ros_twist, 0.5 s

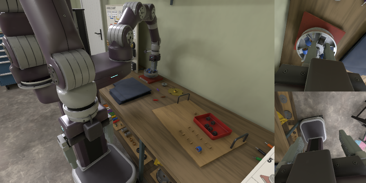R 375 -170 236, 0 0 -100, 0 -100 0, 94. L -78 643 114, 0 0 -100, 8 -100 0, 22. Base. Camera 627 -252 555, -61 60 -51, 70 72 1

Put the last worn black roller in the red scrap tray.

right_twist: {linear: {x: 0.000, y: 0.000, z: 0.000}, angular: {x: 0.00, y: 0.00, z: 0.00}}
right_gripper: {position: 0.094}
left_twist: {linear: {x: 0.002, y: -0.004, z: -0.034}, angular: {x: -0.01, y: 0.00, z: -0.45}}
left_gripper: {position: 0.022}
cmd_vel: {linear: {x: 0.000, y: 0.000}, angular: {z: 0.000}}
